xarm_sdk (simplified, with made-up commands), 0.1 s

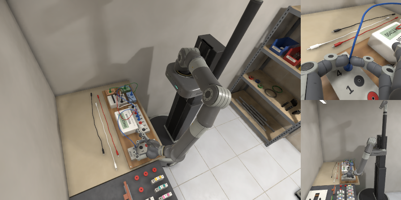R 516 270 936, 67 -60 -43, -64 -76 7, 1, tips 0 -16 158, 30 99 174, 0 8 158, -30 99 174. Base. Camera 711 672 1952, -34 -55 -76, -90 41 11
arm.set_servo_cartesian([515.5, 270.0, 935.7, 170.8, -64.5, -31.7])
arm.set_gripper_position(7)
arm.move_thumb(0.0, -16.2, 158.0)
arm.move_index(30.3, 99.3, 174.0)
arm.move_middle(0.0, 8.3, 157.5)
arm.move_ring(-30.3, 99.1, 174.1)
base.move(0.0, 0.0, 0.0)

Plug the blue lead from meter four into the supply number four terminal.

arm.set_servo_cartesian([515.8, 271.2, 938.5, 170.8, -64.6, -31.6])
arm.set_gripper_position(123)
arm.move_thumb(0.0, -25.2, 158.1)
arm.move_index(30.3, 120.3, 161.0)
arm.move_middle(0.0, 22.3, 159.5)
arm.move_ring(-30.3, 121.1, 160.1)
base.move(0.1, 0.0, 0.0)
